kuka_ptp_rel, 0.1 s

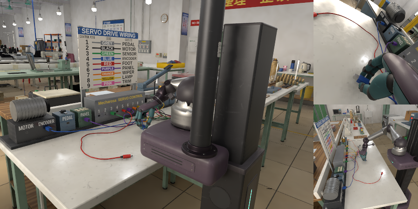R joints 95 82 77 111 -44 51 -65, 399 -122 32, 0 16 -99, 50 86 14, 9, tips 15 36 124, 23 60 125, 6 59 125, -10 42 56, -22 42 51. Torso joints 649. Base. Camera -305 611 403, 63 -74 -25, -75 -66 4

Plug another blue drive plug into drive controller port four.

PTP_REL {A1 1.83, A2 1.91, A3 0.01, A4 -0.52, A5 1.73, A6 2.12, A7 -2.00}
GRIP(0.0)
SET_ring({ring_x 0.5, ring_y 1.5, ring_z -0.6})
